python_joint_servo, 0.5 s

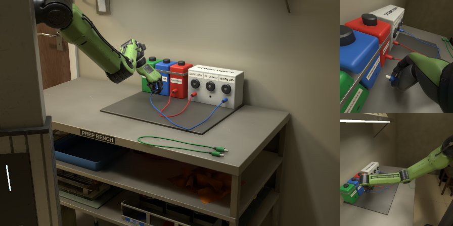R joints 23 35 72 -100 127, 486 -541 56, 34 -12 -93, -70 -69 -17, 11, tips 15 33 124, 24 58 125, 6 60 124, -10 43 56. Torso joints 735. Base. Camera -1408 -276 654, 92 -16 -35, -17 -98 0
arm.servo_j([0.407, 0.618, 1.251, -1.745, 2.224])
arm.gripper.move(0.011)
arm.move_thumb(0.015, 0.033, 0.124)
arm.move_index(0.024, 0.058, 0.125)
arm.move_middle(0.006, 0.060, 0.124)
arm.move_ring(-0.010, 0.043, 0.056)
torso.move(0.735)
base.move(0.000, 0.000, 0.000)

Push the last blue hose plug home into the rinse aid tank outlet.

arm.servo_j([0.652, 0.601, 0.891, -1.729, 2.054])
arm.gripper.move(0.000)
arm.move_thumb(0.020, 0.063, 0.111)
arm.move_index(0.021, 0.041, 0.118)
arm.move_middle(0.005, 0.048, 0.119)
